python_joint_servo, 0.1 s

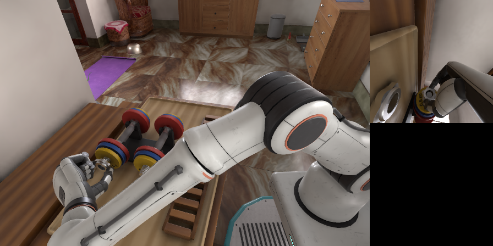R joints -17 44 81 -109 92 29, 738 -69 86, -22 -88 -43, 94 -31 16, 20, tips 21 38 176, 21 95 177, 9 64 89, -15 61 80, -31 59 73. Torso joints 362. Base. Camera 463 332 596, 2 -76 -65, -100 1 -4
arm.servo_j([-0.304, 0.761, 1.418, -1.900, 1.604, 0.508])
arm.gripper.move(0.020)
arm.move_thumb(0.021, 0.038, 0.176)
arm.move_index(0.021, 0.095, 0.177)
arm.move_middle(0.009, 0.064, 0.089)
arm.move_ring(-0.015, 0.061, 0.080)
arm.move_little(-0.031, 0.059, 0.073)
torso.move(0.362)
base.move(0.000, 0.000, 0.000)

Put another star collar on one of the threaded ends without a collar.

arm.servo_j([-0.303, 0.756, 1.431, -1.910, 1.598, 0.524])
arm.gripper.move(0.005)
arm.move_thumb(0.021, 0.060, 0.170)
arm.move_index(0.025, 0.074, 0.171)
arm.move_little(-0.030, 0.059, 0.073)
